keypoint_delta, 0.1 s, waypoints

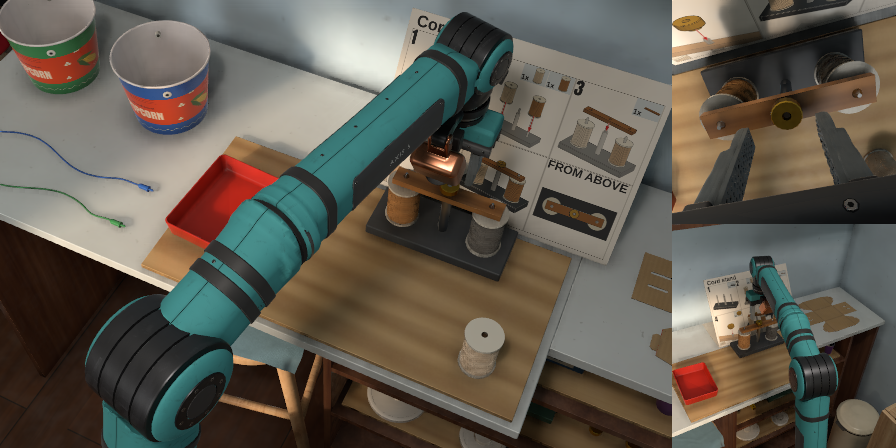R 179 946 818, -1 100 -1, 90 0 -44, 52. Camera 1123, 1 80 60, 100 -1 0

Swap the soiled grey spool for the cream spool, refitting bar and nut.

R504538500
